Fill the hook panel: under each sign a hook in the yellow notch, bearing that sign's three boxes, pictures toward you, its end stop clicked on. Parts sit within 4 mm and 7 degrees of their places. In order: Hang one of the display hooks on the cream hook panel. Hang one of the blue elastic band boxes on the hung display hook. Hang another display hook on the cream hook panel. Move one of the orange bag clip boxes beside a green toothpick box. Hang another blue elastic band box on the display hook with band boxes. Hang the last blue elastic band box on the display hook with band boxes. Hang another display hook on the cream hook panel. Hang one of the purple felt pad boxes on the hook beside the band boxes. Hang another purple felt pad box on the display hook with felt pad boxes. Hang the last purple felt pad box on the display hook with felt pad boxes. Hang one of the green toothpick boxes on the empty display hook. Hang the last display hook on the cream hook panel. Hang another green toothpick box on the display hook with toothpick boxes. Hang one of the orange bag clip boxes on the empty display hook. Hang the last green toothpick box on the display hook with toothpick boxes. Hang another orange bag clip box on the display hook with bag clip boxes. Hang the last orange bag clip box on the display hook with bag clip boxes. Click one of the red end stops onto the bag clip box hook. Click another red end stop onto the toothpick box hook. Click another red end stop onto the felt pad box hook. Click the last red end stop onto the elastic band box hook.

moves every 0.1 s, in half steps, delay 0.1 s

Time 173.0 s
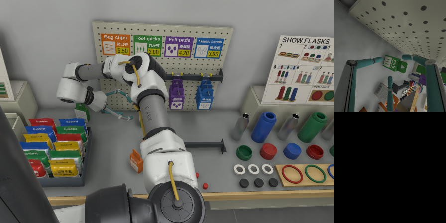C546 R474709453566566536574433489071t500467699i540524700m460523699e494611395

hold
hold
hold
R514512503500502500500
R530528506
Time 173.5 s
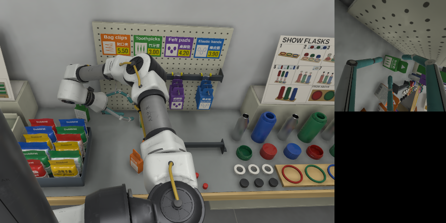C546 R474709453566566536574433488071t500467699i540524700m460523699e495612395

R551546511498504500500e535544510
R559552511e547546509
R553546509e542544508
R540534506
hold
